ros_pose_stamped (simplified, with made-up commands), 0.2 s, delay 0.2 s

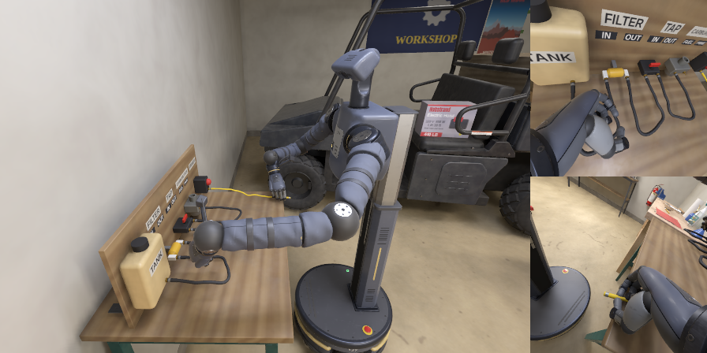R 331 -66 -9, -23 -2 -97, -9 100 0, 0, tips 20 37 105, 19 53 107, 7 44 71, -10 40 63, -21 39 57. L 562 416 117, -32 -69 -64, -90 3 43, 11, tips 18 -28 107, 17 -65 108, 7 -43 74, -10 -40 66, -22 -39 59. Base. Camera 375 1025 655, 4 -90 -44, -100 -3 -2
right_pose: {position: {x: 0.3311, y: -0.0658, z: -0.0090}, orientation: {x: 0.043, y: -0.992, z: 0.006, w: 0.114}}
right_gripper: {position: 0.0000}
right_thumb: {thumb_x: 0.0198, thumb_y: 0.0368, thumb_z: 0.1053}
right_index: {index_x: 0.0191, index_y: 0.0530, index_z: 0.1070}
right_middle: {middle_x: 0.0067, middle_y: 0.0439, middle_z: 0.0709}
right_ring: {ring_x: -0.0096, ring_y: 0.0399, ring_z: 0.0628}
right_little: {little_x: -0.0212, little_y: 0.0392, little_z: 0.0570}
left_pose: {position: {x: 0.5625, y: 0.4156, z: 0.1168}, orientation: {x: 0.688, y: -0.590, z: 0.114, w: 0.407}}
left_gripper: {position: 0.0108}
left_thumb: {thumb_x: 0.0177, thumb_y: -0.0285, thumb_z: 0.1065}
left_index: {index_x: 0.0174, index_y: -0.0651, index_z: 0.1079}
left_middle: {middle_x: 0.0066, middle_y: -0.0434, middle_z: 0.0739}
left_ring: {ring_x: -0.0099, ring_y: -0.0398, ring_z: 0.0660}
left_little: {little_x: -0.0215, little_y: -0.0394, little_z: 0.0595}
base: {forward: 0.0000, left: 0.0000, turn_left: 0.000}

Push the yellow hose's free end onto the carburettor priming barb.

right_pose: {position: {x: 0.3367, y: -0.0309, z: 0.0232}, orientation: {x: -0.055, y: -0.985, z: -0.009, w: 0.165}}
right_thumb: {thumb_x: 0.0197, thumb_y: 0.0519, thumb_z: 0.0971}
right_index: {index_x: 0.0221, index_y: 0.0387, index_z: 0.0979}
right_middle: {middle_x: 0.0067, middle_y: 0.0440, middle_z: 0.0658}
right_ring: {ring_x: -0.0096, ring_y: 0.0399, ring_z: 0.0588}
right_little: {little_x: -0.0207, little_y: 0.0393, little_z: 0.0533}
left_pose: {position: {x: 0.5630, y: 0.4157, z: 0.1167}, orientation: {x: 0.688, y: -0.590, z: 0.114, w: 0.407}}
left_thumb: {thumb_x: 0.0176, thumb_y: -0.0280, thumb_z: 0.1066}
left_index: {index_x: 0.0173, index_y: -0.0649, index_z: 0.1079}
left_middle: {middle_x: 0.0066, middle_y: -0.0435, middle_z: 0.0741}
left_little: {little_x: -0.0210, little_y: -0.0393, little_z: 0.0588}
